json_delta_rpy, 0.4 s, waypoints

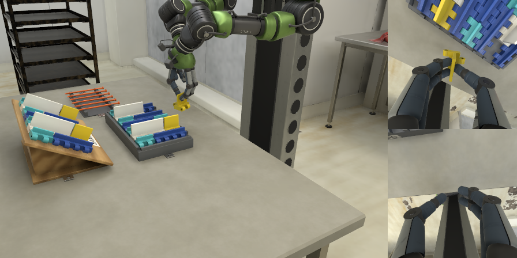R 307 -95 116, 0 0 -100, -18 -98 0, 22, tips 0 -20 146, 12 19 147, -12 19 147. L 423 55 114, 0 1 -100, 30 -96 -1, 1, tips 0 10 145, 12 -8 147, -12 -9 146. Base. Camera 1066 879 482, -58 -69 -42, -77 64 1

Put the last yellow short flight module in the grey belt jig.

{"right": {"position": {"x": -4.7, "y": -4.2, "z": 0.1}, "rotation": {"roll": -0.2, "pitch": 0.2, "yaw": 0.0}, "thumb": {"thumb_x": 0.0, "thumb_y": -0.2, "thumb_z": 0.0}, "index": {"index_x": 0.0, "index_y": 0.1, "index_z": 0.0}, "middle": {"middle_x": 0.0, "middle_y": -0.2, "middle_z": 0.5}}, "left": {"position": {"x": 53.0, "y": -90.5, "z": -3.8}, "rotation": {"roll": -0.6, "pitch": 0.1, "yaw": -23.9}, "grip": 0.00, "thumb": {"thumb_x": 0.0, "thumb_y": -8.4, "thumb_z": -3.9}, "index": {"index_x": 0.0, "index_y": 8.0, "index_z": -3.9}, "middle": {"middle_x": 0.0, "middle_y": 6.9, "middle_z": -2.8}}, "base": {"forward": -0.2, "left": -0.2, "turn_left": 0.0}}
